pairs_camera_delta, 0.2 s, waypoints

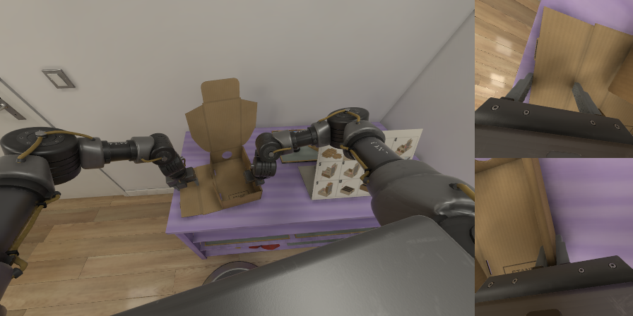R 76 103 756, -9 35 93, 96 -21 17, 9. L -232 129 742, 2 52 85, 96 -25 13, 77. Base. Head -15 50. Camera 672, 0 -65 -76

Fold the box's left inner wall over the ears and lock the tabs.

R: position x=-1 y=+10 z=+12 rotation rx=-0.6 ry=+0.1 rz=+0.5 grip=-9 | L: position x=+16 y=-17 z=-9 rotation rx=+1.0 ry=+3.7 rz=-1.8 grip=-1
